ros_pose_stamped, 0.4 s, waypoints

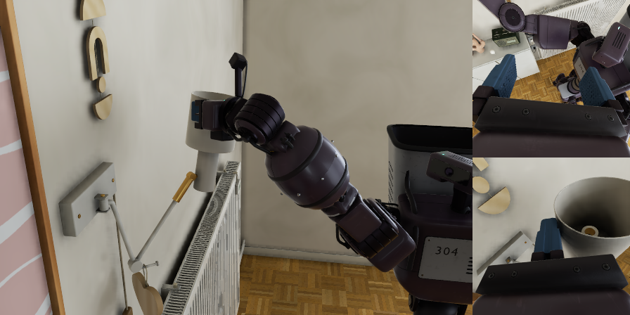R 390 -647 1752, -63 -77 -14, -75 64 -16, 0. L 352 49 1723, -30 -81 -50, -88 43 -18, 94. Camera 1256 -440 2018, -91 -14 -38, -15 99 1
right_pose: {position: {x: 0.3899, y: -0.6472, z: 1.7515}, orientation: {x: 0.268, y: -0.707, z: 0.328, w: 0.566}}
right_gripper: {position: 0.0000}
left_pose: {position: {x: 0.3524, y: 0.0486, z: 1.7226}, orientation: {x: 0.419, y: -0.757, z: 0.328, w: 0.379}}
left_gripper: {position: 0.0940}

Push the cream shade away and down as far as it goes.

right_pose: {position: {x: 0.3344, y: -0.5995, z: 1.7381}, orientation: {x: 0.326, y: -0.720, z: 0.311, w: 0.527}}
right_gripper: {position: 0.0004}
left_pose: {position: {x: 0.3509, y: 0.0484, z: 1.7229}, orientation: {x: 0.419, y: -0.757, z: 0.329, w: 0.378}}
